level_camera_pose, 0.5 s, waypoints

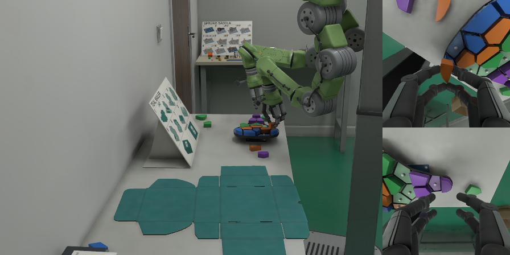R 301 654 2143, 23 97 -2, 11 0 99, 40, tips 19 -28 147, 18 28 147, -18 28 147, -18 -28 147. L 339 667 1920, 20 97 11, -50 0 87, 17, tips 19 16 146, 18 -17 146, -18 -5 142, -18 7 142. Base. Camera 769, -1 34 94, 100 3 0
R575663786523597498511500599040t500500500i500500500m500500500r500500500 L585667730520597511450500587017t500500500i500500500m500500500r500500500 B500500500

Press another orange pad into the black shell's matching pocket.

R575663786523597497511500599040 L587667738514597518421500561003t500487494i500520492m500507497r500492496
